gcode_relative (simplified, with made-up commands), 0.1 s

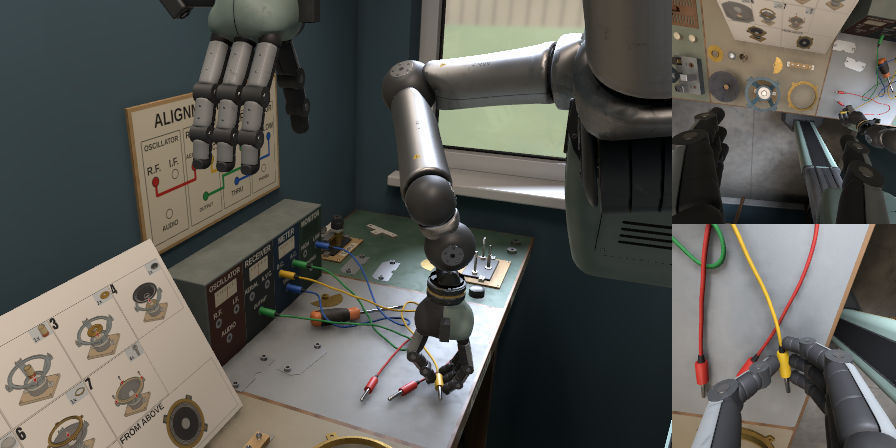R 284 -70 27, 0 0 -100, -98 -22 0, 8, tips 0 -13 144, 23 7 145, 0 12 147, -23 12 146. L 403 273 494, 0 0 -100, 0 -100 0, 126, tips 0 76 145, 23 -74 147, 0 -74 147, -23 -74 147. Base. Camera 139 767 622, 34 -87 -37, -93 -36 0

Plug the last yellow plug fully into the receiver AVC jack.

T1 G91 G1 X5.5 Y-1.8 Z14.8 A0.0 B0.0 C-2.4 S0.4
T1 M100 (thumb) 0.0 -2.5 1.4
T1 M100 (index) 0.0 1.7 0.3
T1 M100 (middle) 0.0 1.8 0.5
T1 M100 (ring) 0.0 1.9 0.6
